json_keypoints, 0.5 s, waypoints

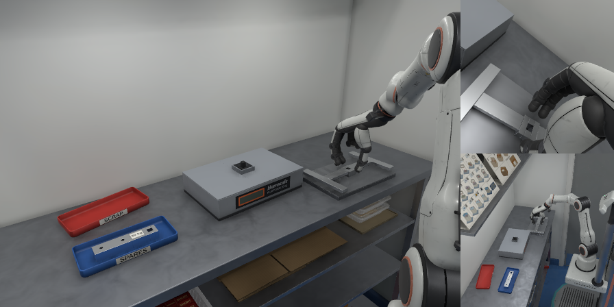R 585 -309 55, 0 -1 -100, 99 13 0, 48, tips 21 32 177, 34 101 178, 9 101 178, -14 57 93, -31 56 83. Base. Camera -151 450 531, 83 -38 -40, -43 -90 -3
{"arm": {"points": [585.1, -308.4, 174.9, 551.2, -313.5, 55.0, 618.9, -304.6, 54.9], "thumb": [20.8, 31.6, 176.9], "index": [34.2, 101.3, 178.4], "middle": [9.4, 101.1, 178.2], "ring": [-14.4, 57.4, 93.3], "little": [-30.6, 56.4, 83.3]}, "base": [0.0, 0.0, 0.000]}

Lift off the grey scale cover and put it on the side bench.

{"arm": {"points": [601.2, -248.7, 210.2, 560.2, -255.3, 90.4, 641.6, -243.5, 90.1], "thumb": [20.8, 24.6, 176.9], "index": [33.2, 108.3, 178.4], "middle": [9.4, 108.1, 178.2], "ring": [-14.4, 57.7, 93.4], "little": [-30.2, 55.0, 84.8]}, "base": [-0.5, -0.4, 0.000]}
